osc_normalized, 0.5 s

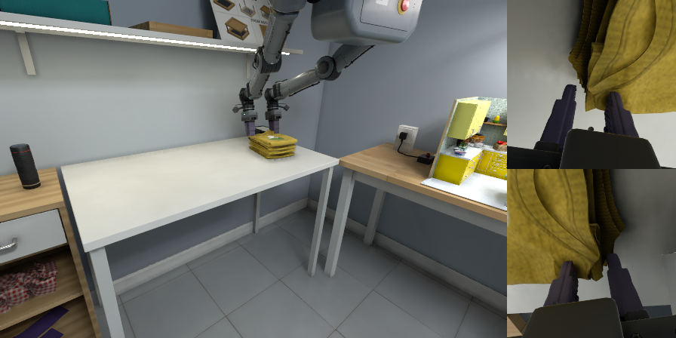R 534 -76 85, -26 0 -97, 97 1 -26, 33. L 543 76 85, -26 0 -97, -97 -1 26, 33. Base. Camera -615 730 417, 80 -47 -38, -49 -87 5

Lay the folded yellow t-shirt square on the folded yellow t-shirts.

[0.026, 0.003, -0.005, 0.000, 0.000, 0.000, 0.29, 0.023, -0.003, -0.004, 0.000, 0.000, 0.000, 0.30, 0.000, 0.000, 0.000]
